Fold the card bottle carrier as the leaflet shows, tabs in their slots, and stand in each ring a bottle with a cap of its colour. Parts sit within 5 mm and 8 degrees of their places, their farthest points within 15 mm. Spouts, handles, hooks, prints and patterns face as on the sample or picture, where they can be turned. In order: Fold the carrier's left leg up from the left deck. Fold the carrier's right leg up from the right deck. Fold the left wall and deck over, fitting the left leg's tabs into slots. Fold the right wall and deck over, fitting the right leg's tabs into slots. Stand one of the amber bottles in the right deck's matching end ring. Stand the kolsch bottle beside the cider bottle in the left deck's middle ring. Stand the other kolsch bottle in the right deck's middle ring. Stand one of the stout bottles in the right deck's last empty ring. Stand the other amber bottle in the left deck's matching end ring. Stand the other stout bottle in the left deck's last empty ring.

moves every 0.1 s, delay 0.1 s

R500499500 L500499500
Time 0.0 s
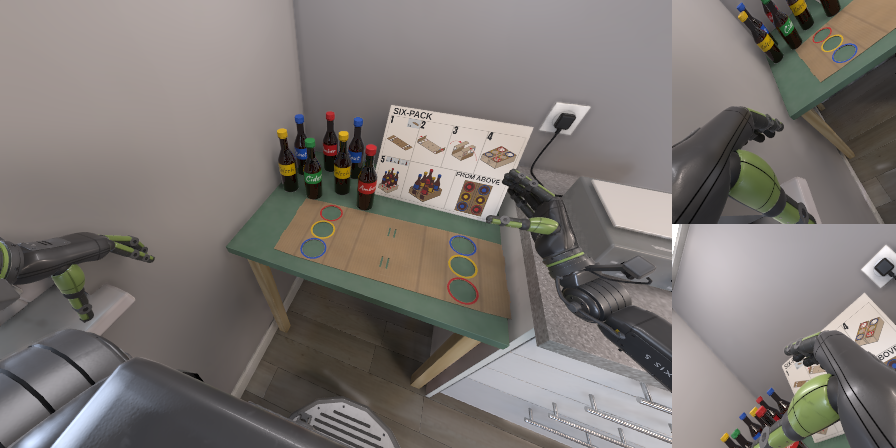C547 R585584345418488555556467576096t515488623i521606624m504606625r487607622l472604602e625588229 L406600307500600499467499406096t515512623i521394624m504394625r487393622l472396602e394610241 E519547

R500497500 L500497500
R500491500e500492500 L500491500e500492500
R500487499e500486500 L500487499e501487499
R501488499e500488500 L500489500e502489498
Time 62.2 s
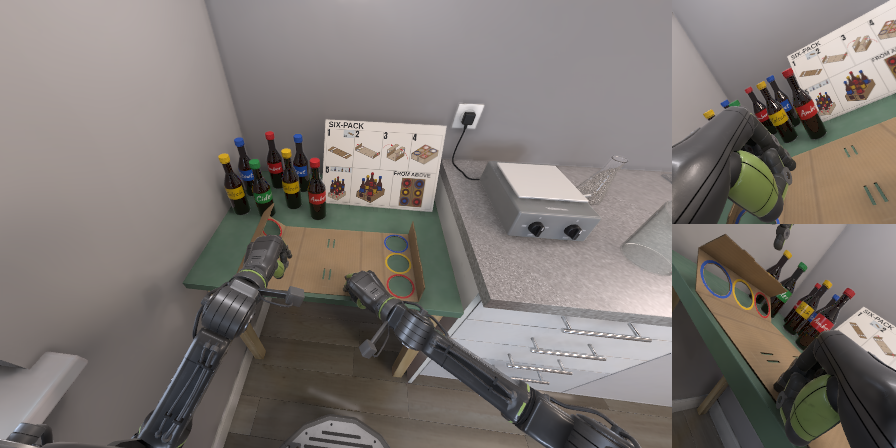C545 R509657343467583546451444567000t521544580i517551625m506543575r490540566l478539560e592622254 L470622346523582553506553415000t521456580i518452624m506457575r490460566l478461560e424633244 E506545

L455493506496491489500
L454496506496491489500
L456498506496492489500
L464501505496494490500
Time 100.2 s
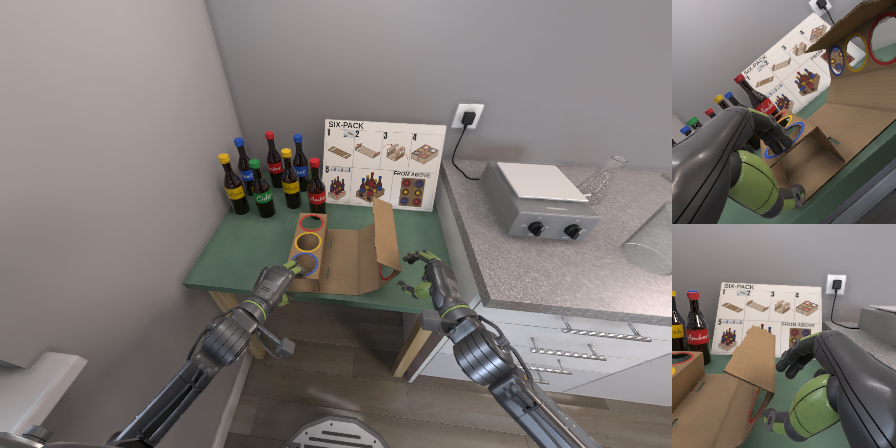C545 R542625335455566561538453579044t515517624i524576625m506576625r490540566l478539560e601620228 L475643339522582553468557424044t515483624i524424625m507424626r490460566l479461560e408626237 E506545

R495508502
R494509502 Lm499502500
R494508501
R495505501 Li499506500
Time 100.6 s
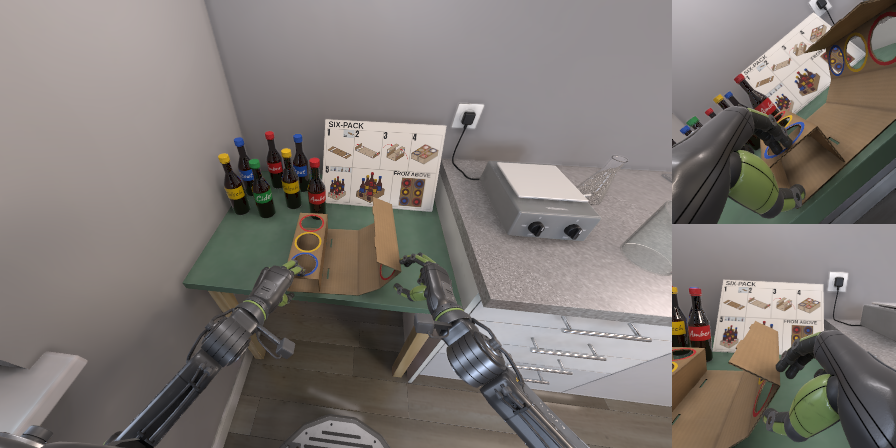C545 R540628335455566561538453579044t515517624i524576625m506576625r490540566l478539560e599622227 L475643338522582553468557424044t515483624i524424625m506424625r490460566l479461560e408626237 E506545

R496503502
R494501502501498498500
R490500502502497495500e501499507 Li499507499m500502501
R487499502501496493500e502499511
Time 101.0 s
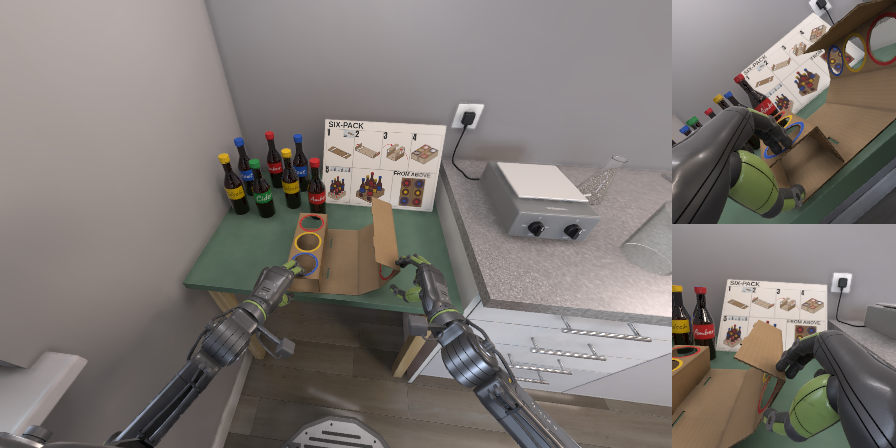C545 R538629336455566561536451579044t515517624i524577625m506576625r490540566l478539560e597623228 L475643338522582553468557424045t515483624i524423626m506423625r490460566l479461560e408626237 E506545

R486498503501495491500e501500514
R485498503501494490500i500498501e502499515
R482498503501494490500e501499517
R476498503502492488500
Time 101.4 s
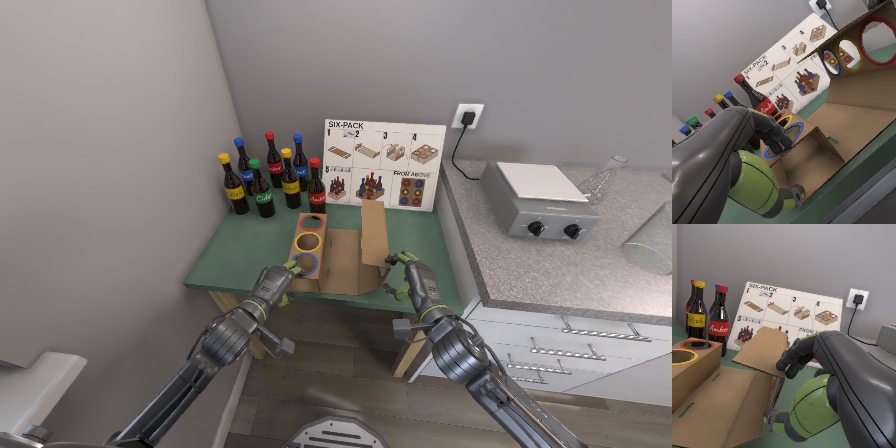C545 R532628336460570559522445580045t515517624i524578626m506576625r490540566l478539560e597623233 L475643339522582553468557424044t515483624i523424625m506423625r490460566l479461560e408626237 E506545

R471499504502490487500
R470502504501489487500i499496499
R470506504500489486500 Lm500503501
R470510504500489487500
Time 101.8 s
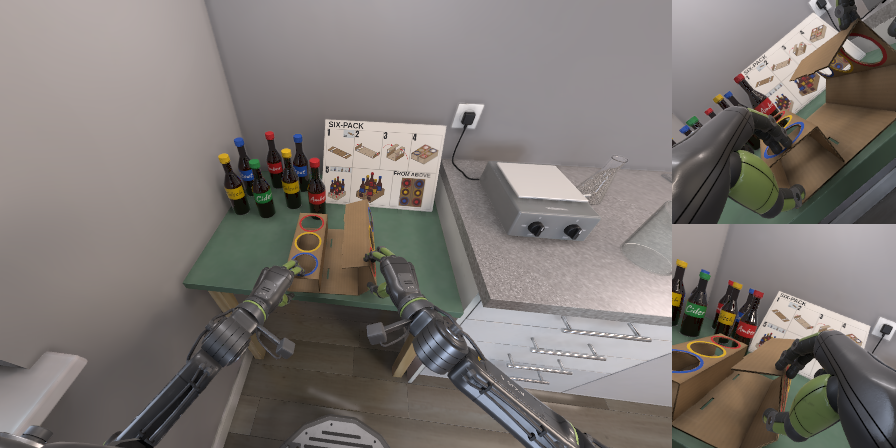C545 R519628337467576556496440580045t515517624i524578626m506577625r490540566l478539560e595623246 L475643339522582553468557424044t515483624i523424625m506423625r490460566l479461560e408626237 E506545

R471513505500488489500
R473515504500488490500i499496500
R476515504499489490500e495494524
R479515504499490492500e496494522
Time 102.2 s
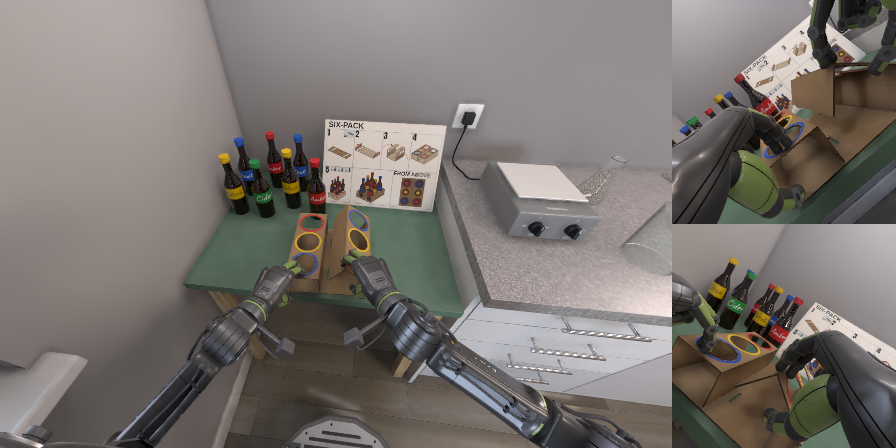C545 R507634338471581551473442577044t515517624i524576626m506577625r490540566l478539560e593622256 L475643338522582553468557424044t515483624i524424625m507424625r490460566l479461560e408626237 E506545

R483515504499492493500i499497499e496495518 Li500507499
R487513503499493495500
R490509502499495496500i499498499 Lm499502501
R494506501499497497500i500499500
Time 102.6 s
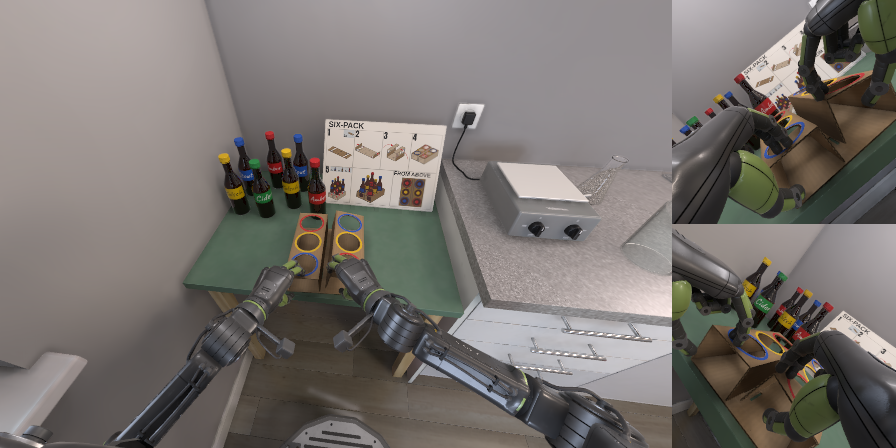C545 R502639339473584547461446574043t515517624i523574625m506576625r490540566l478539560e591620261 L475643338522582553468557424044t515483624i524424625m507424625r490460566l479461560e408626236 E506545

R497503501500498499500m501500500 Li499506499
R499502501i501500500
hold
Ri500501500
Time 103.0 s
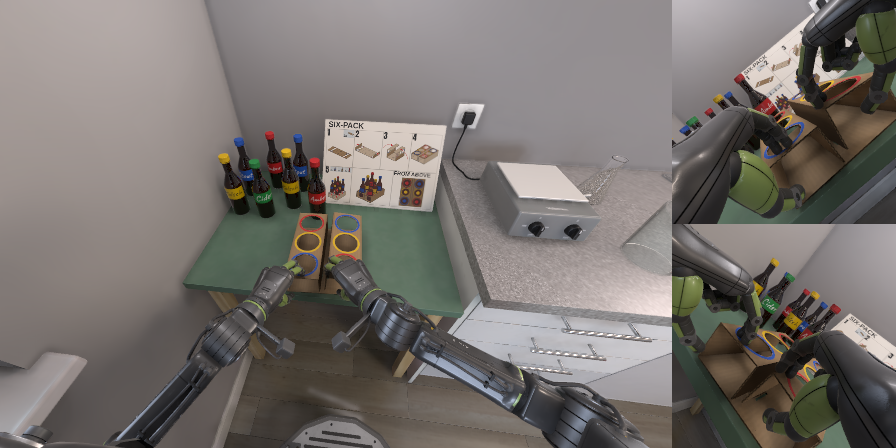C545 R501640339473584547459446573044t515517624i524576625m507577625r490540566l478539560e591620263 L475643338522582553468557424044t515483624i524424625m506424625r490460566l479461560e408626237 E506545

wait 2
R499502501m499500499
R499503501
R499504501
R500504501m500499500
hold
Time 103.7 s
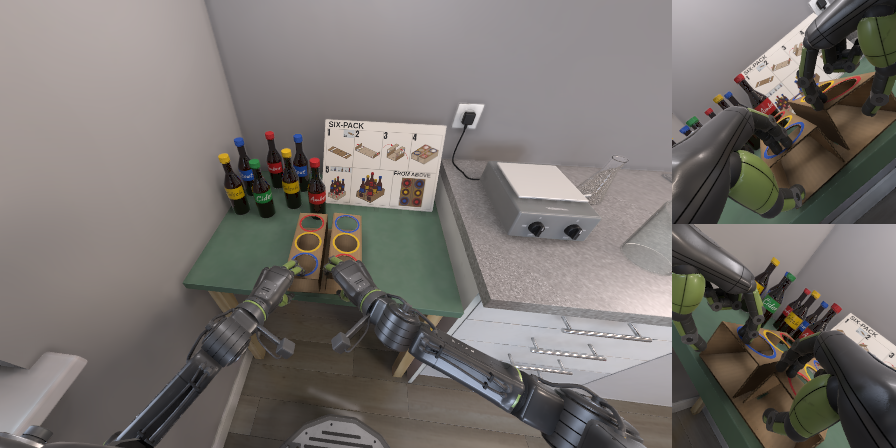C545 R500641339473584546459446573044t515517624i524576625m506577625r490540566l478539560e590620262 L475643338522582553468557424044t515483624i524424625m506424625r490460566l479461560e408626237 E506545

hold
Rm500498500
Ri500500501m500498501
R501501501
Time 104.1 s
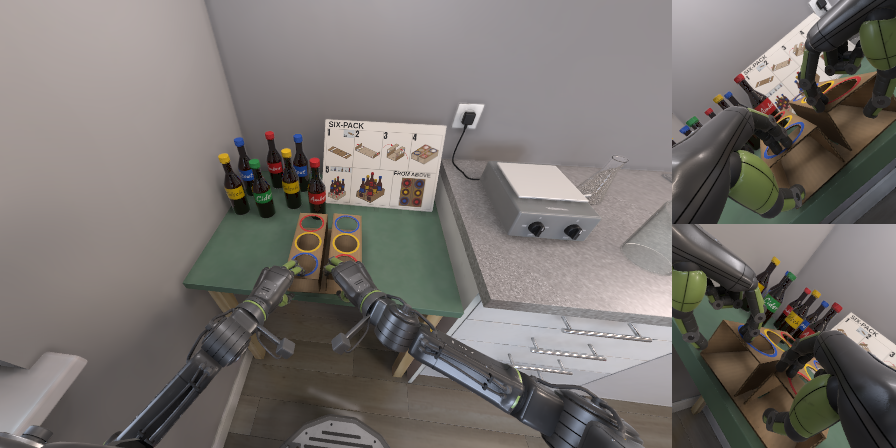C545 R500641339473584547459446573044t515517624i524576625m507577625r490540566l478539560e590620262 L475643338522582553468557424044t515483624i524424625m506424625r490460566l479461560e408626237 E506545

Rm499498500
hold
Ri500500499m499497500
hold
Rm500498500
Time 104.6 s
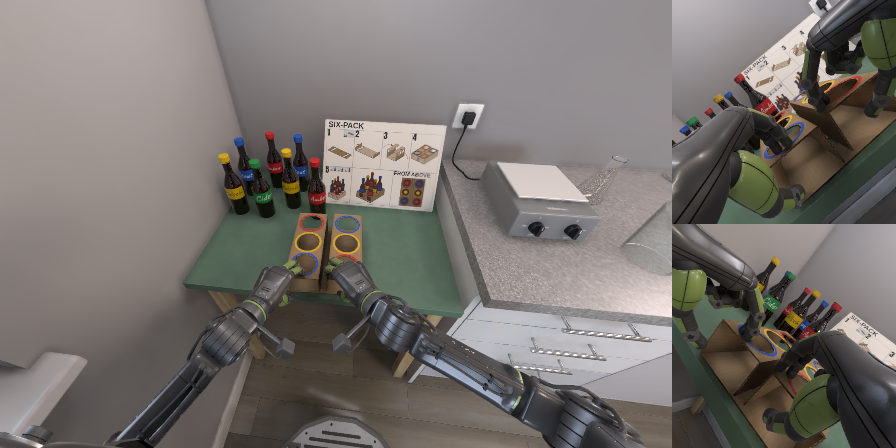C545 R501641339473584547459446573044t515517624i524576625m506576626r490540566l478539560e591620262 L475643338522582553468557424044t515483624i524424625m506424625r490460566l479461560e408626237 E506545

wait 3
R499500501m501498499
R499499501 Li499506500
R498499501m501499499
hold
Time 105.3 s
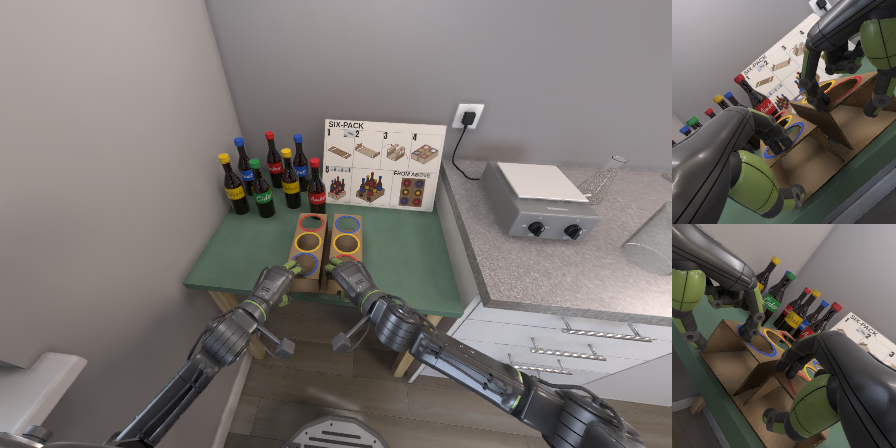C545 R501641339473584547459446573043t515517624i524576625m507575625r490540566l478539560e591620262 L475643338522582553468557424044t515483624i524424626m506424625r490460566l479461560e408626237 E506545

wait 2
Li499506499
Rm499500501
hold
R499501500 Li500506499
hold
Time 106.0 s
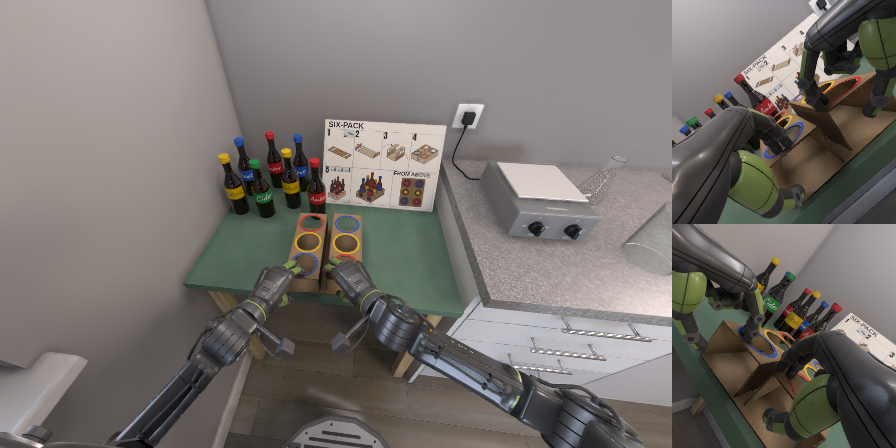C545 R500641339473584547459446573044t515517624i524576625m506576625r490540566l478539560e590620262 L475643338522582553468557424044t515483624i523424625m506423625r490460566l479461560e408626237 E506545

hold
Lm500502500
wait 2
R500501501 Lm500502501
R499503502m501500500
R498504502
R498505501
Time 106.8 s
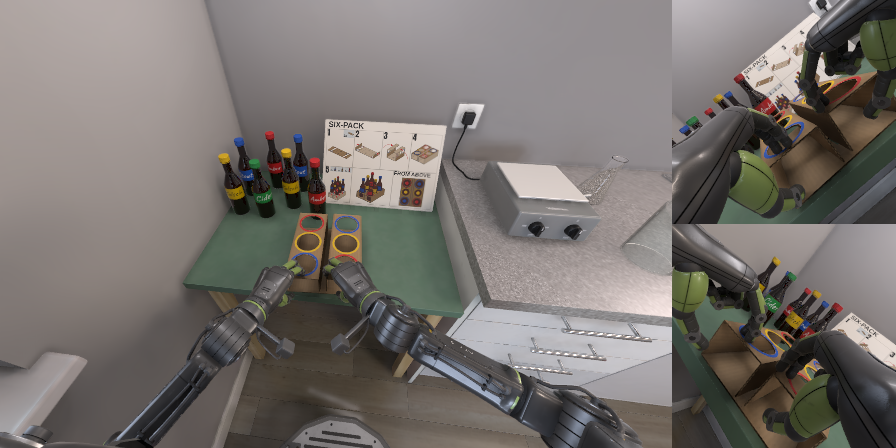C545 R500642339473584547458446573044t515517624i524576625m506576625r490540566l478539560e590621262 L475643338522582553468557424044t515483624i524424625m507423625r490460566l479461560e408626237 E506545

R499505500
R499505500
R499504501
hold
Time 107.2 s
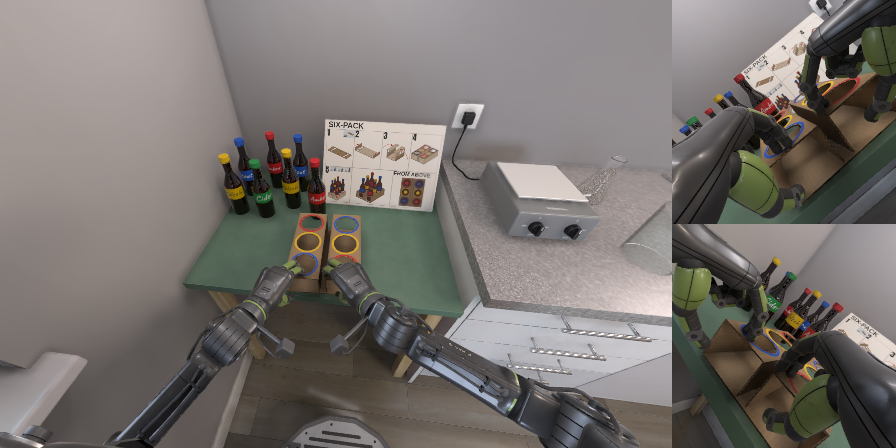C545 R500643339473584547459445573044t515517624i524576625m507577625r490540566l478539560e589621261 L475643339522582553468557424045t515483624i524423625m507423625r490460566l479461560e408626237 E506545

Lm499503501
R499504501m500498500
R499506501
R500509501
R500513500498500499500 Li499507499
R500517500m500497501
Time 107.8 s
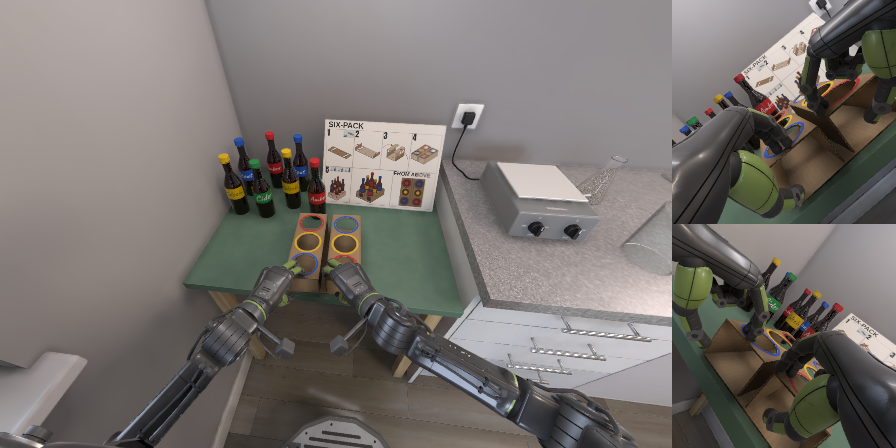C545 R500643339472583548459445572045t515517624i524577625m507578624r490540566l478539560e589622261 L475643339522582553468557424045t515483624i524423625m506423625r490460566l479461560e408626237 E506545

R500520500
R501523500m500494502 Lm500503501
R500523500
R500521501i500496500m500491502
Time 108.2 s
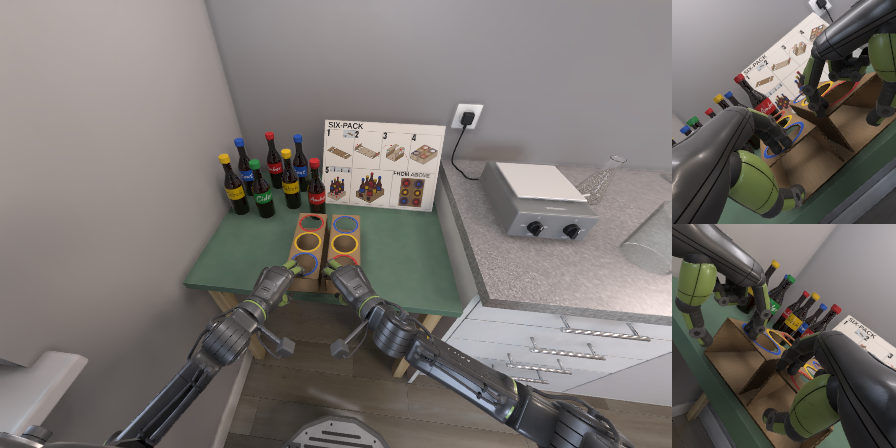C545 R500644340471582550459442571048t515517624i524580625m506582624r490540566l478539560e588623259 L474643339522582553468557424045t515483624i523423625m506423625r490460566l479461560e408626238 E506545

R499516502i500495500m500489502 Lm500504501
R499511503i500494500m500488502
R499506503i500494500m500487502
R499502503i500495500m500488502
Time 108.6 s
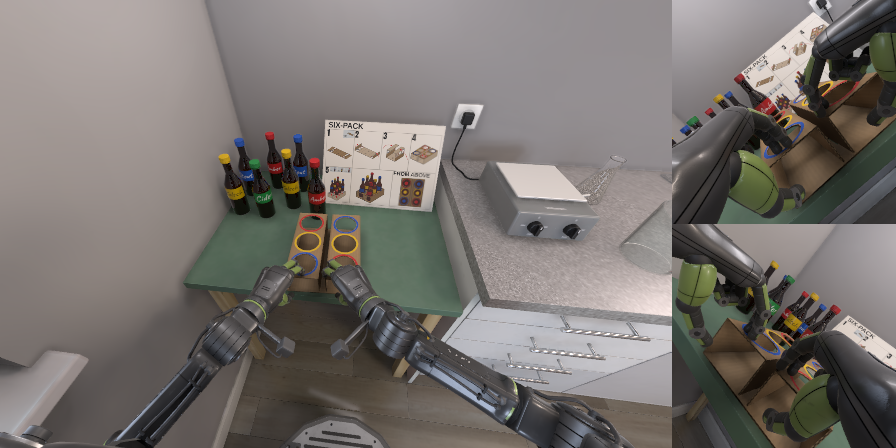C545 R500643340472582550459443571046t515517624i524578625m506580625r490540566l478539560e588623260 L475643339522582553468557424045t515483624i523423625m506423626r490460566l479461560e408626238 E506545

R499503502
Ri500501500
Ri500503500m500493499
hold
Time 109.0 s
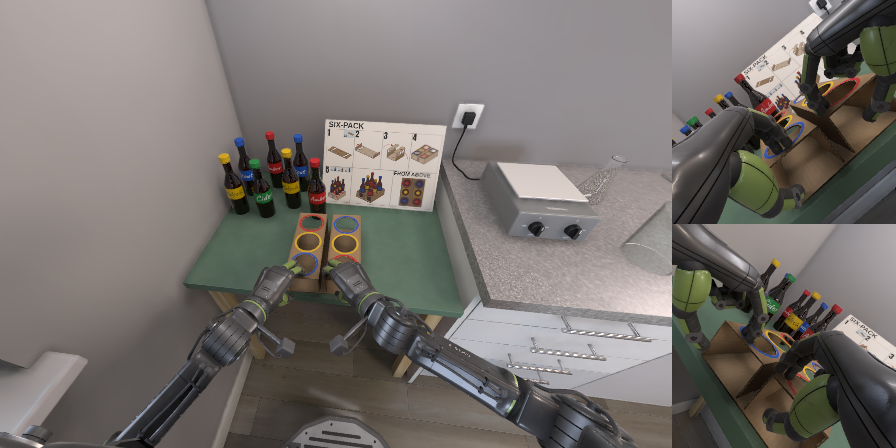C545 R499642339473583548459445572042t515517624i524573625m506575627r490540566l478539560e589622261 L475643339522582553468557424044t515483624i524424625m506424626r490460566l479461560e408626237 E506545

R500506501m500494498 L498509501m500503500
R500502501 L498505501
R501495500m500495497e505494507 L499499502
R506483498 L499491506
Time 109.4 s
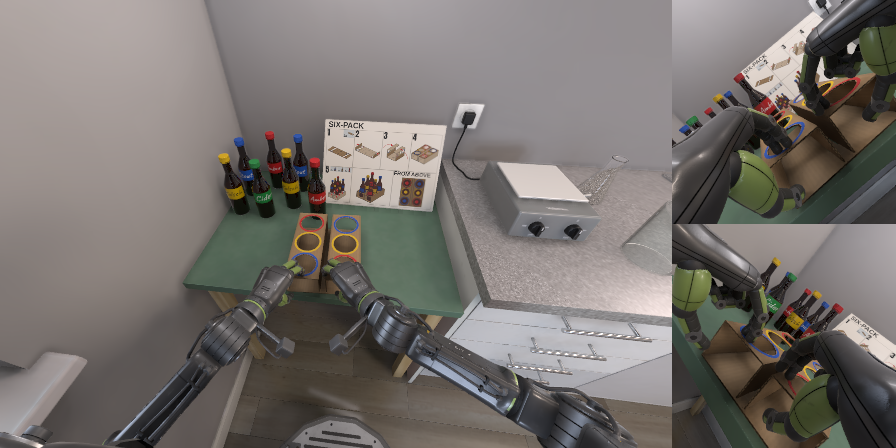C545 R499642339473584547458446573042t515517624i524576625m506573626r490540566l478539560e589621261 L475643338522583552468556424044t515483624i524424625m507424625r490460566l479461560e408626237 E506545

R512472497m500501499 L499482510
R526473498499504500500m500505501 L499472516i500499500m500499500
R539481500499508500500m500506501 L497468521500499500500i501495501m500498500
R539490501499508500500 L495474518500497500500i501494501m500498500
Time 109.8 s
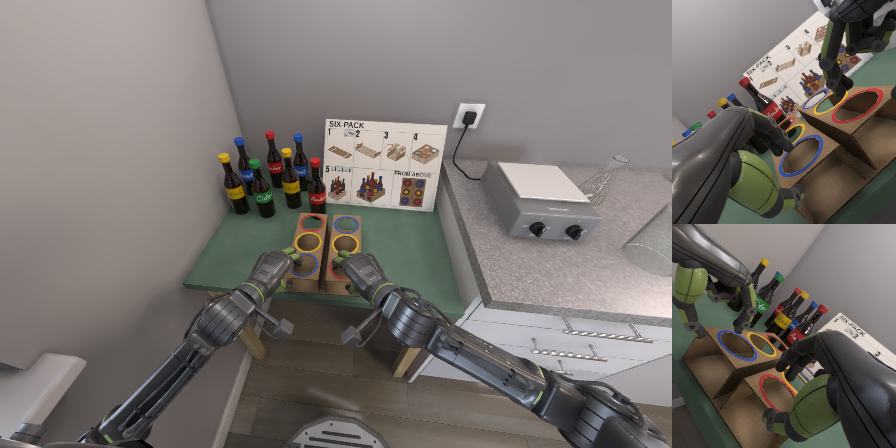C545 R508632338475585547462447576042t515517624i524576625m506573625r490540566l478539560e596617262 L474634344521584550468555423040t515483624i523429625m506426625r490460566l479461560e406625244 E506545

R533495501499507499500e518490491 L494482512500496500500
R529496502499507499500e516491492 L494485510501496500500m500499500
R529497502499507500500e514492491 L492486509501495500500
R529497501499507500500e514492490 L490487508501493500500
